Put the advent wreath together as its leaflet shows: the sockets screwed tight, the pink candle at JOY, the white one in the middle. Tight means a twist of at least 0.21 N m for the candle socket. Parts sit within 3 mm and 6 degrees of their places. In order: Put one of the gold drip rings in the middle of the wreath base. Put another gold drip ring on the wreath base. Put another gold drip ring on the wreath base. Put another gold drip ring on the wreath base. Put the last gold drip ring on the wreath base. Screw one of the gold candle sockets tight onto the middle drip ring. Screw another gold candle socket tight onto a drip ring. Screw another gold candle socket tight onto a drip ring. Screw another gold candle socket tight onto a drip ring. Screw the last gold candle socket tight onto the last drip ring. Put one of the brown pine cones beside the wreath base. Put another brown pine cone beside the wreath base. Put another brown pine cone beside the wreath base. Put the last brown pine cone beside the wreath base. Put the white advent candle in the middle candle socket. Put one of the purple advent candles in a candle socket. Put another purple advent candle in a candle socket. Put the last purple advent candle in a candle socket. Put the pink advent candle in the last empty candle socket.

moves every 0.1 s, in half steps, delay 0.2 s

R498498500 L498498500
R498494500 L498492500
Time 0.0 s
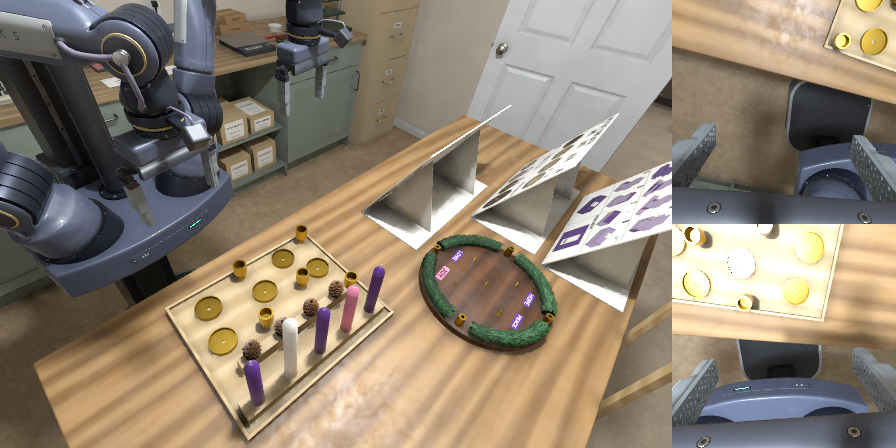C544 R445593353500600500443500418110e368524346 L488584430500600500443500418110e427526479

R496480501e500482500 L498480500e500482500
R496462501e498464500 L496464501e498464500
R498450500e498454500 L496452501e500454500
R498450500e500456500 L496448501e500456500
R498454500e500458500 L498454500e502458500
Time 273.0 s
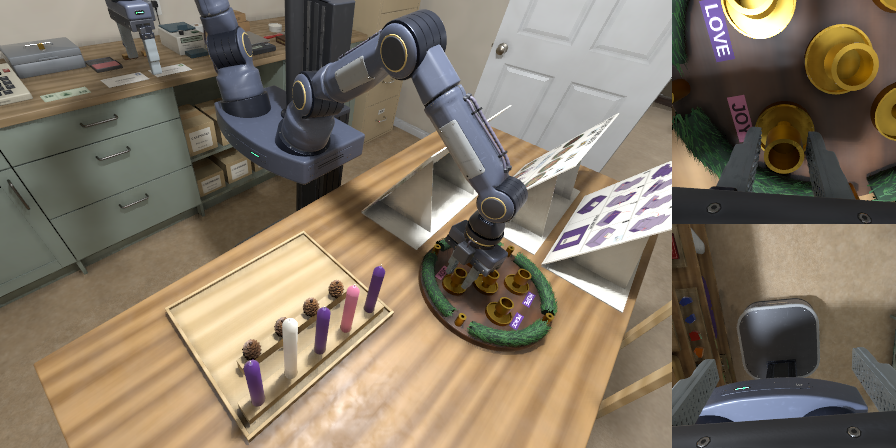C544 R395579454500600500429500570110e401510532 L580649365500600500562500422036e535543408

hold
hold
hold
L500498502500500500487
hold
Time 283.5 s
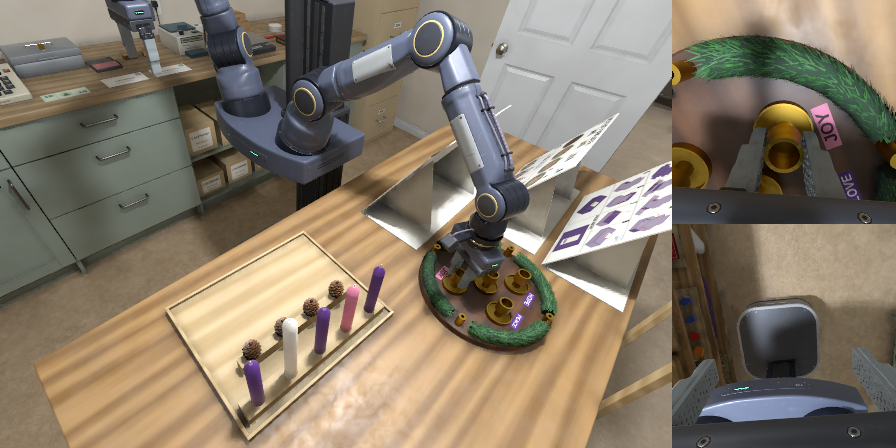C544 R395579454500600500429500570110e401510532 L580649365499600500476500597028e552545422

L500498502498608500500
L500498502498600500500
L501498504498562500500
L500498502498526500500
hold
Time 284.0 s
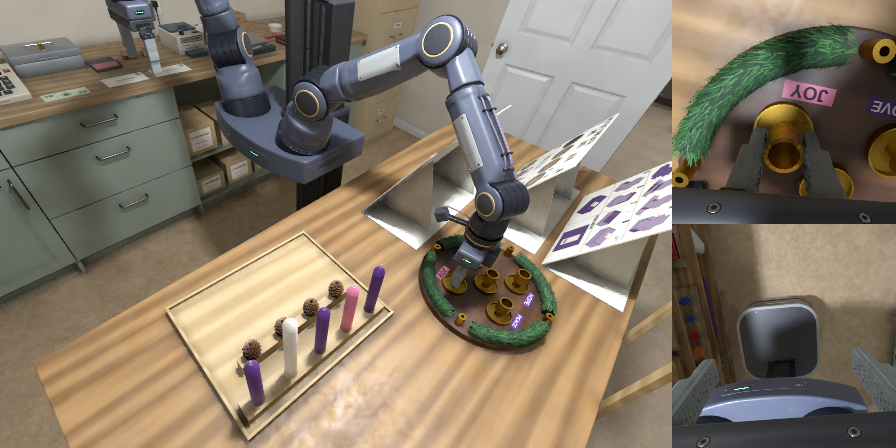C544 R395579454500600500429500570110e401510532 L580649365500600500565500576028e557548426

hold
L500498502498498500510
L500498502498498500508
hold
hold
L499498502500492500500
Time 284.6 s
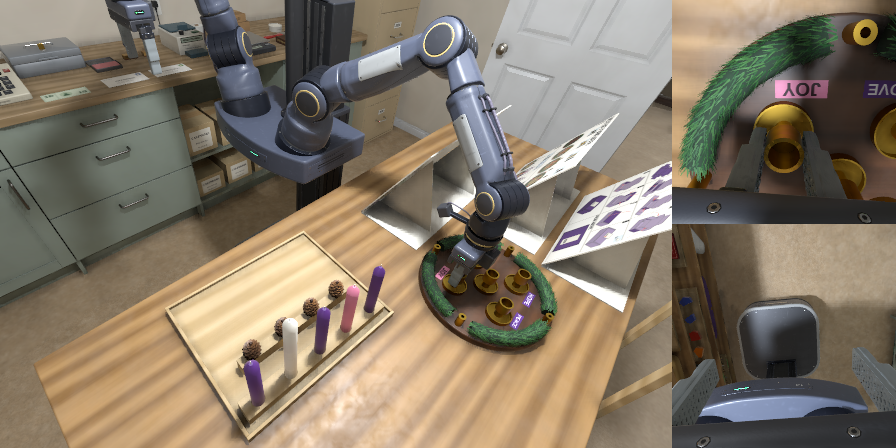C544 R395579454500600500429500570110e401510532 L580649365500600500573500568028e557548427

L499498502500456500500
L499498502500418500500
L499498502500398500500
L499498502500394500500
L498498500500394500500
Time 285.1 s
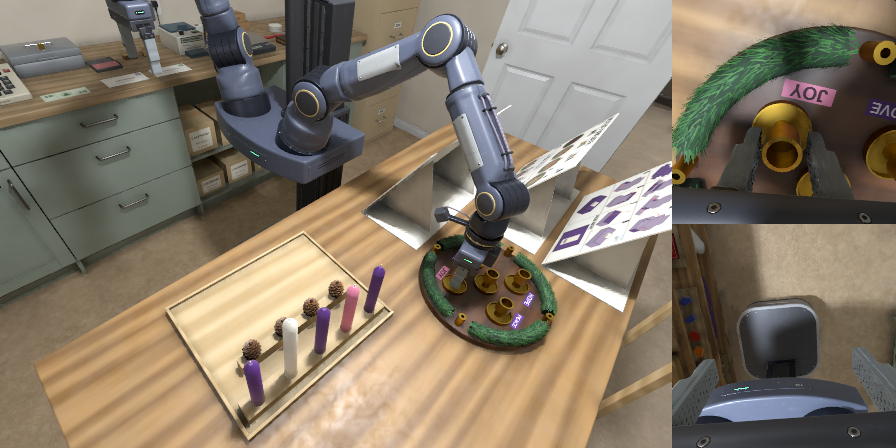C544 R395579454500600500429500570110e401510532 L581649365500600500549500587036e556547425

L498498500500394500500
L500498502500394500500e487496489
L501498504500394500500
L501498504500394502500
L499498502500394502500
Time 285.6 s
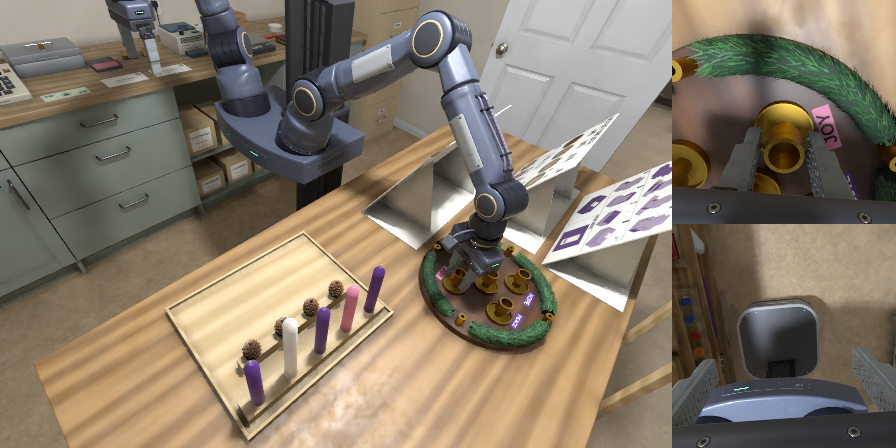C544 R395579454500600500429500570110e401510532 L580649365500600500455500589036e551544421

L498498500500394500500
L499498502500394500500
L500498502500394500500
L500498502500394500500
L500498502500396500500
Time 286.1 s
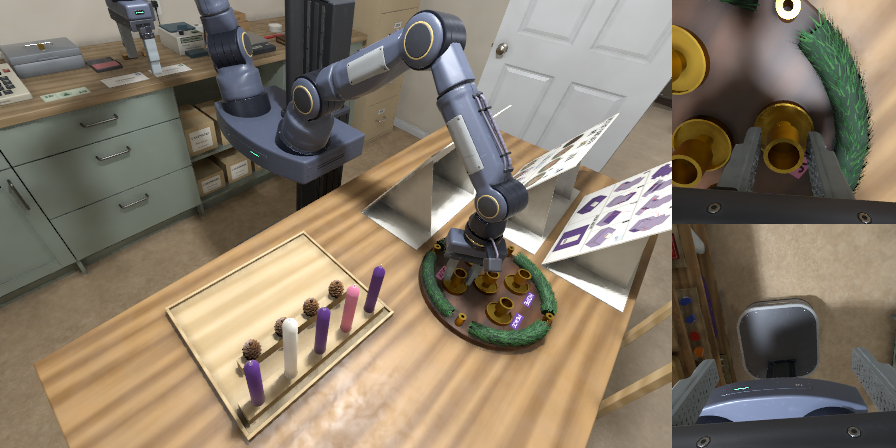C544 R395579454500600500429500570110e401510532 L580649365500600500401500512036e546543417

L499498504500392502500e487500489
L499498502500394502500
L500498502500394500500
L500498502500392500500
L499498502500394500500
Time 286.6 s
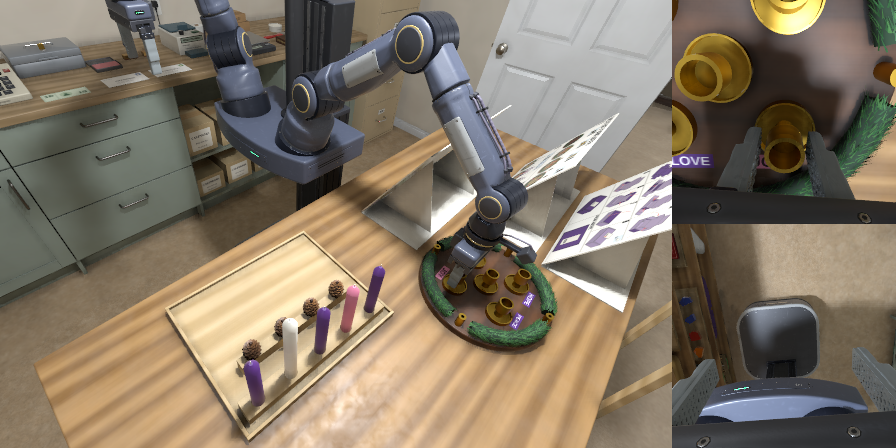C544 R395579454500600500429500570110e401510532 L580649365499600500435499424036e542543413

L499498502500394500500
L499498502500394500500
L501498504500394502500e489504488
L501498504500392502500
L500498502500394500500
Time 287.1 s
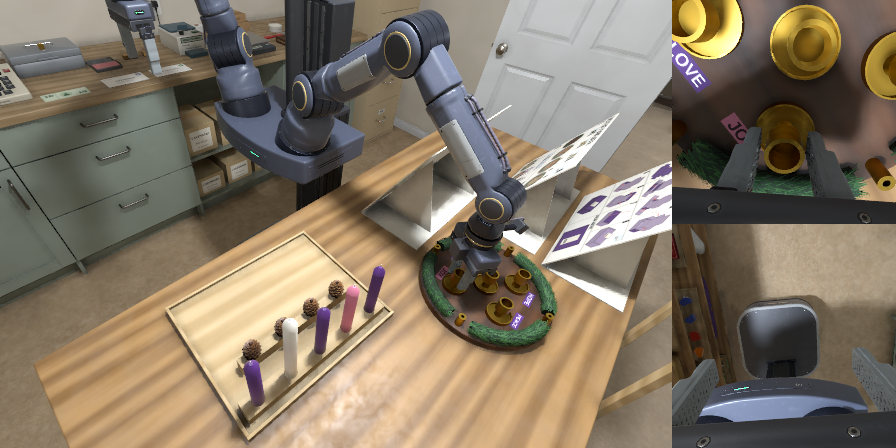C544 R395579454500600500429500570110e401510532 L580649365500600500527500404036e536543409

L498498500500404500500
L500498502500436500500
hold
hold
L499498502
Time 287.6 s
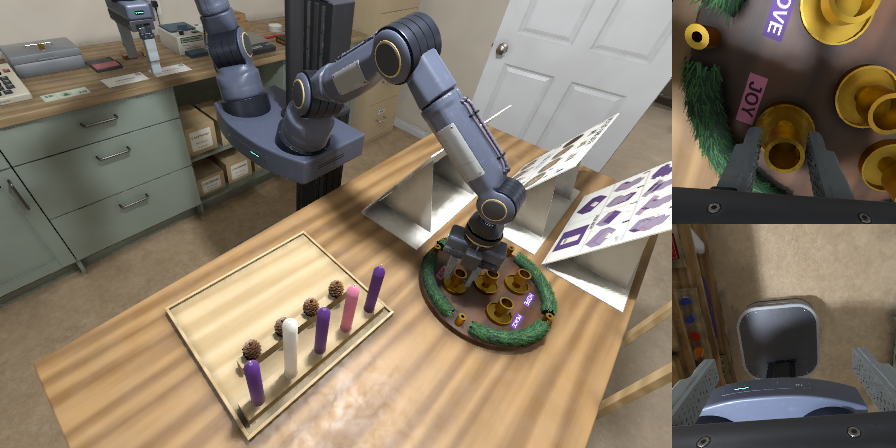C544 R395579454500600500429500570110e401510532 L580649365499600500591501458036e533544405

L499498502500500500486
hold
hold
hold
hold
hold
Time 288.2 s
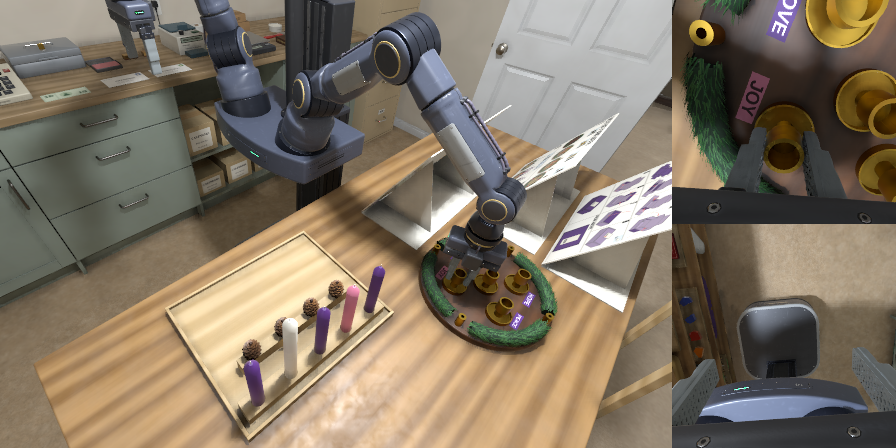C544 R395579454500600500429500570110e401510532 L580649365499600500591501459028e532544405

L500498502500508500493
L500498502500544500504
L500498502498584499500
L501498504498604499500
L501498504498610499500
L500498502498608499500
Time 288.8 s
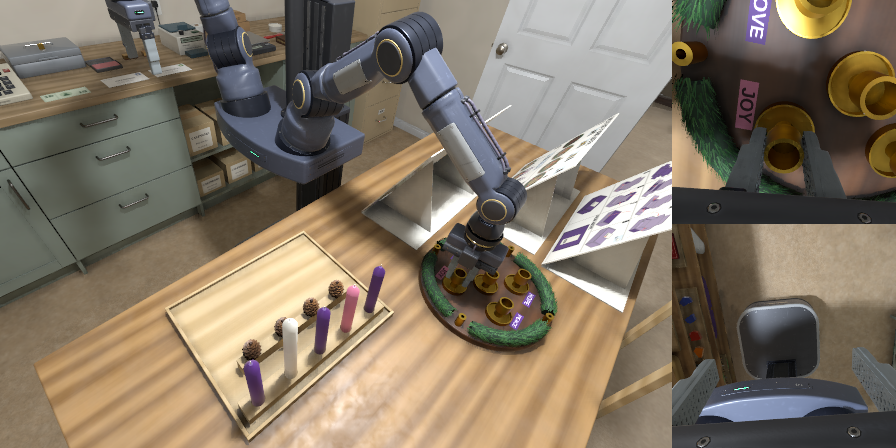C544 R395579454500600500429500570110e401510532 L580649365499600500575501434028e534543406

L500498502498608500500e523498519
L500498502498608500500
L500498502498610499500
L500498502498608499500
L500498502498608500500
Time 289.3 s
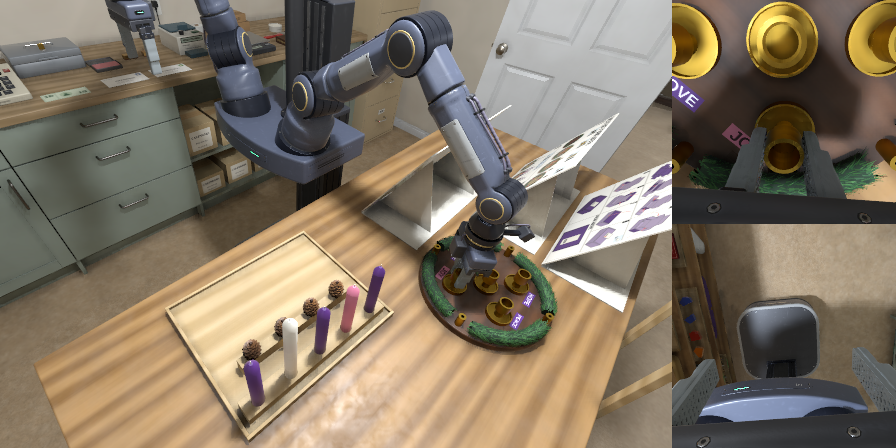C544 R395579454500600500429500570110e401510532 L580649365499600500485500401028e539543411

L501498504498608500500
L501498504498608500500e523502519
L501498504498608500500
L500496502498606500500
L500496502498608500500
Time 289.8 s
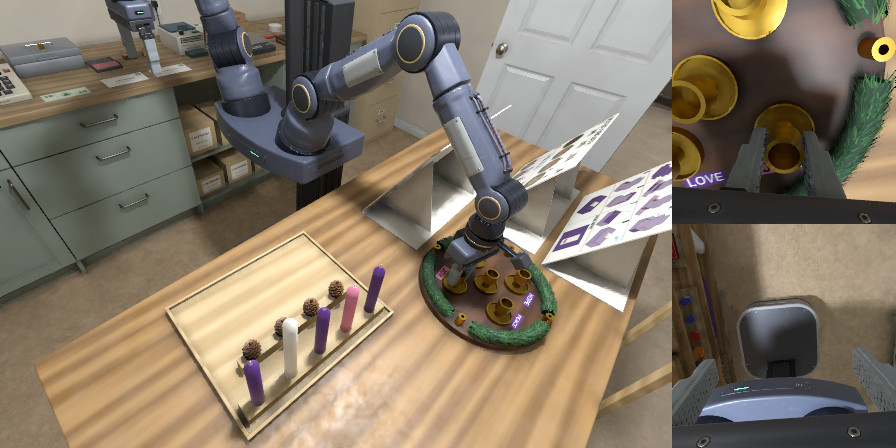C544 R395579454500600500429500570110e401510532 L580649365500600500408500460028e544543415

L500496502498608500500
L501496504500610500500
L501496504500606500500e523506519
L501496504498606500500
L501496504498608500500
